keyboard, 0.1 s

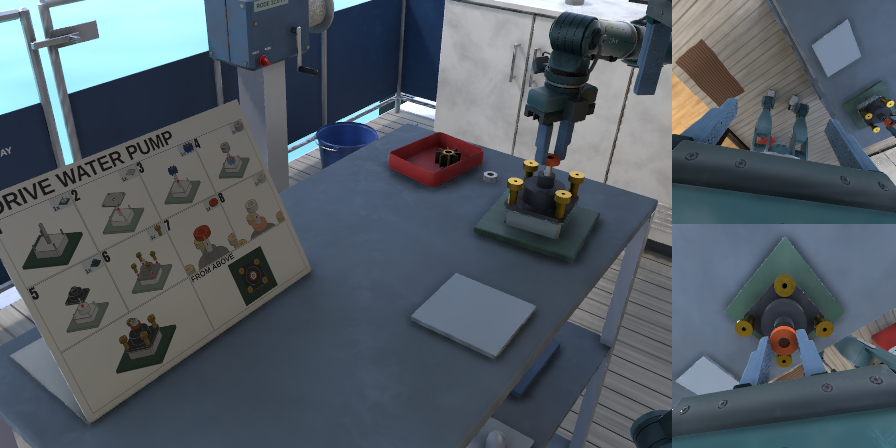R 376 504 1043, 0 100 0, 90 0 44, 32. L 335 242 614, 0 100 0, -9 0 100, 110. Base. Camera 1510, 0 53 85, 100 -1 0

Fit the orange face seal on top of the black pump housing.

R> f3 x31
